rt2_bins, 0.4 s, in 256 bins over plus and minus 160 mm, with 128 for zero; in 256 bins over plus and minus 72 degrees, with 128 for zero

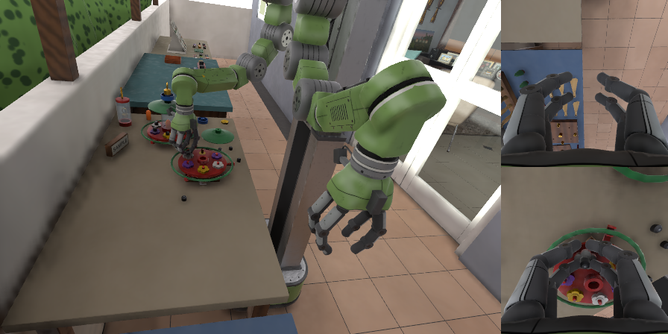R 403 27 76, 0 0 -100, -72 -69 0, 5, tips 19 -12 145, 18 10 144, -18 15 146, -18 -14 146. L 134 655 269, 0 0 -100, -100 3 0, 36, tips 18 26 146, 18 -26 146, -18 -26 146, -18 26 146. Base. Camera 390 944 611, -22 -81 -54, -97 18 13

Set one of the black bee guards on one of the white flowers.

0 128 128 128 128 128 128 255 128 130 127 128 125 128 128 125 127 128 130 127 128 128 128 128 128 128 182 128 128 128 128 128 128 128 128 128 128 128 128 128 128 128
